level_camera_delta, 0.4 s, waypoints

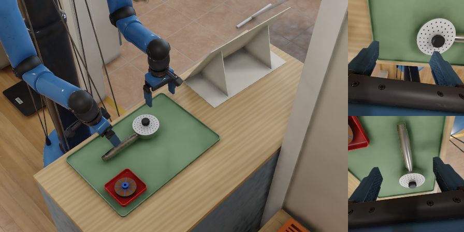R -241 1245 996, 22 95 21, -69 0 72, 94. L -61 1243 1169, 0 100 0, -78 0 -62, 94. Base. Camera 1379, -1 76 65, 100 1 0

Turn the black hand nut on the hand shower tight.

done
